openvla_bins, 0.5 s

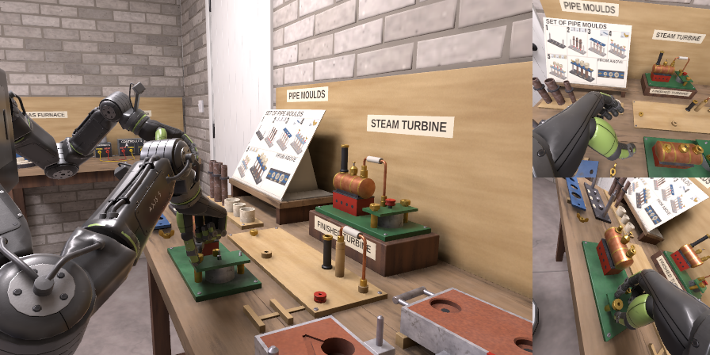R -132 146 744, 1 98 18, 34 -17 92, 11, tips 8 28 125, 23 65 126, 7 44 70, -9 39 63, -21 41 57. L -221 -44 1013, 46 83 -31, -71 13 -69, 62, tips 15 -8 124, 21 -85 125, 4 -86 126, -13 -86 122, -28 -88 109. Camera 1196, -1 -98 -18

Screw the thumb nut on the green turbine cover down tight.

128 128 128 128 128 128 0 135 138 127 124 118 126 128 128 128 128 128 128 128 128 128 128 128 128 128 128 128 165 128 128 128 128 128 128 128 128 128 128 128 128 128 128 128
